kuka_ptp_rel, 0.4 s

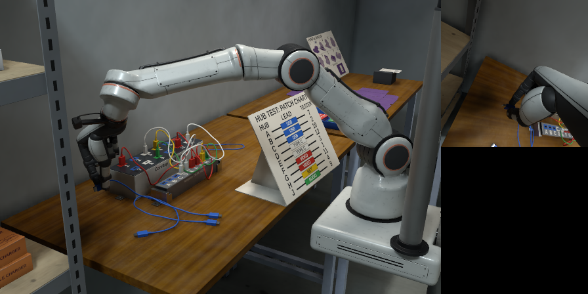R joints -43 43 58 -54 77 48, 673 450 1022, -6 -1 -100, 96 -28 -6, 0, tips 18 47 177, 24 72 176, 9 64 89, -15 60 80, -31 60 72. Torso joints 507. Base. Camera -199 1270 1560, 49 -80 -36, -85 -52 1

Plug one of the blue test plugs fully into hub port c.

PTP_REL {A1 2.53, A2 4.24, A3 -18.41, A4 -0.18, A5 11.72, A6 -16.80}
SET_index({index_x 0.1, index_y -1.4, index_z -0.4})
